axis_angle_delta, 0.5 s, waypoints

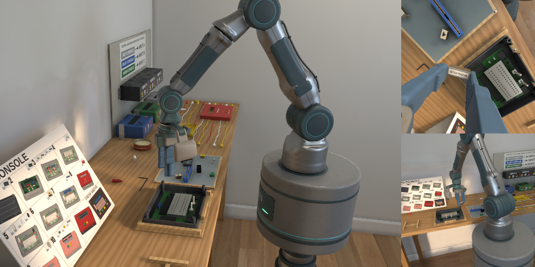R 508 -4 78, 0 -1 -100, -24 97 -1, 43. Base. Camera 675 1180 660, -21 -91 -35, -98 21 4

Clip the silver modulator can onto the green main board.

position: 0.6 11.2 -0.5; rotation: 0.01 0.00 1.00 32.6; gripper: 3.5
base: 0.0 0.0 0.0
